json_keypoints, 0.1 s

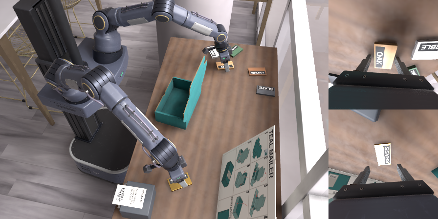R 650 -376 80, 20 17 -97, -64 77 0, 79. L 663 346 15, 23 11 -97, -43 90 0, 69. Base. Camera 810 -831 1112, -26 56 -79, 93 36 -5
{"right": {"points": [626.1, -395.8, 196.0, 681.4, -413.9, 79.9, 618.2, -337.4, 80.2]}, "left": {"points": [634.9, 333.0, 131.1, 644.0, 386.5, 15.3, 682.0, 306.3, 15.2]}, "base": [0.0, 0.0, 0.000]}

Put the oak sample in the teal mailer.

{"right": {"points": [626.4, -395.7, 195.7, 681.6, -413.7, 79.6, 618.4, -337.2, 80.0]}, "left": {"points": [635.1, 333.6, 131.4, 651.4, 372.4, 15.6, 675.4, 321.6, 15.5]}, "base": [0.0, 0.2, 0.000]}
